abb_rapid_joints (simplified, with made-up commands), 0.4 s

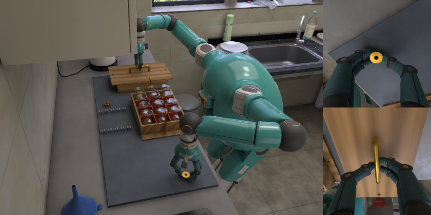R joints 107 99 -61 115 -69 99 -46, 421 -341 108, 1 1 -100, 0 -100 -1, 6, tips 0 -12 145, 12 11 146, -12 11 146. L joints 122 112 -94 122 -75 85 5, 383 400 30, 0 0 -100, 87 -49 0, 22, tips 0 20 145, 12 -20 147, -12 -19 146. Torso joints 400. Base. Camera 658 1084 828, -21 -80 -57, -97 24 2
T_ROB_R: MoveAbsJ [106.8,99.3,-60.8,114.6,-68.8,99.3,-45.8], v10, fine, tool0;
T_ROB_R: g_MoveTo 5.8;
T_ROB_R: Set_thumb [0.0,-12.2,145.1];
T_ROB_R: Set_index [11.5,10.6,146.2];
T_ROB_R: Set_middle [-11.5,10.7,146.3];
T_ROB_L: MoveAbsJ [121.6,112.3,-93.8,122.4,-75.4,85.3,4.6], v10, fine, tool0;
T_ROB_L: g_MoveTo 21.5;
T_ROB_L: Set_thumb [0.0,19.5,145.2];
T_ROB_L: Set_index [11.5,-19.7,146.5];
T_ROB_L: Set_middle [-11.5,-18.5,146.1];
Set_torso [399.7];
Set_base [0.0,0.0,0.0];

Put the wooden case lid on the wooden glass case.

T_ROB_R: MoveAbsJ [109.8,97.9,-58.5,111.8,-66.9,104.5,-45.4], v80, fine, tool0;
T_ROB_R: g_MoveTo 0.0;
T_ROB_R: Set_thumb [0.0,2.4,138.2];
T_ROB_R: Set_index [11.5,-0.9,141.3];
T_ROB_R: Set_middle [-11.5,0.4,141.5];
T_ROB_L: MoveAbsJ [124.0,112.0,-89.8,121.2,-72.2,90.9,11.8], v100, fine, tool0;
T_ROB_L: g_MoveTo 6.8;
T_ROB_L: Set_thumb [0.0,9.5,142.0];
T_ROB_L: Set_index [11.5,-10.2,143.7];
T_ROB_L: Set_middle [-11.5,-12.4,144.1];
Set_base [0.1,0.0,0.0];
